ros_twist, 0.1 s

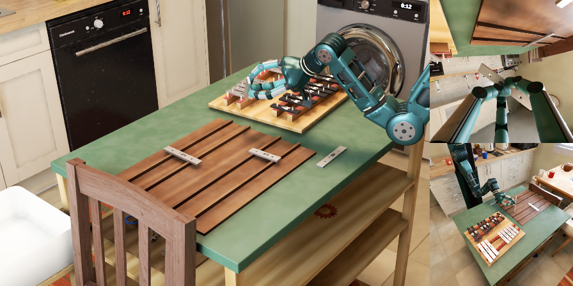R 455 375 144, 45 81 -38, -54 58 61, 12, tips 0 10 142, 13 8 152, -14 8 152. Base. Camera -891 1003 802, 82 -31 -48, -38 -92 -5

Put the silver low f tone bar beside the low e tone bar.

twist: {linear: {x: 0.090, y: -0.043, z: 0.029}, angular: {x: 0.98, y: 0.55, z: -0.78}}
gripper: {position: 0.000}
thumb: {thumb_x: 0.000, thumb_y: 0.000, thumb_z: 0.000}
index: {index_x: 0.000, index_y: 0.000, index_z: 0.000}
middle: {middle_x: 0.000, middle_y: 0.000, middle_z: 0.000}
cmd_vel: {linear: {x: 0.000, y: 0.000}, angular: {z: 0.00}}
